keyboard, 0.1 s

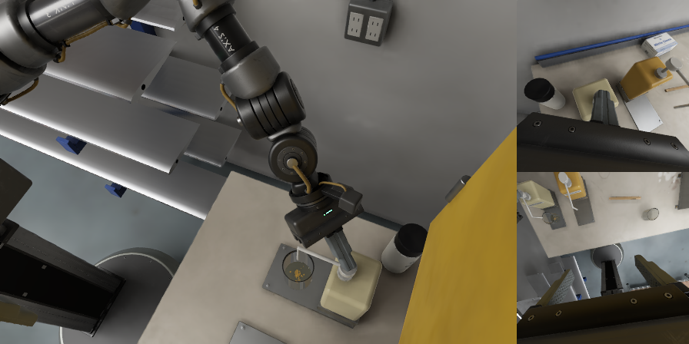R -262 323 -10, 1 100 0, -41 0 -91, 110. L 91 623 164, 39 68 -62, -85 2 -52, 0. Camera 868, -8 88 48, 100 9 0

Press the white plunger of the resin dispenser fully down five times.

L> z15
